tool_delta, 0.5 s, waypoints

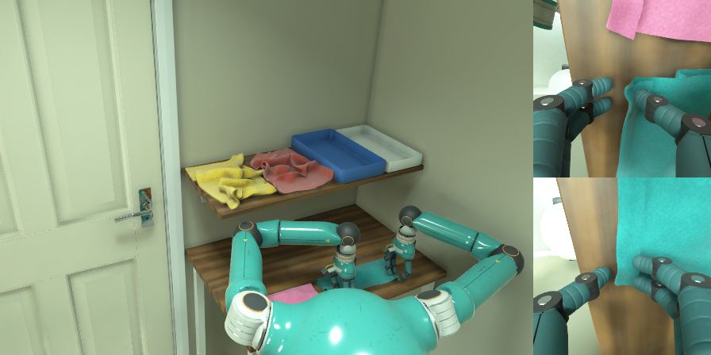R 481 1046 1346, -2 100 3, -45 -3 89, 21, tips 0 -20 145, 12 18 146, -12 18 146. L 274 1046 1240, 2 100 5, -46 -4 89, 21, tips 0 20 146, 12 -18 147, -12 -18 147. Base. Camera 1069, 2 46 89, 100 -4 0

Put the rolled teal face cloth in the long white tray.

R501493469504500500507t500497500i500503500m500503500 L499492470503486500506t500503500i500496500m500497500 B500500500
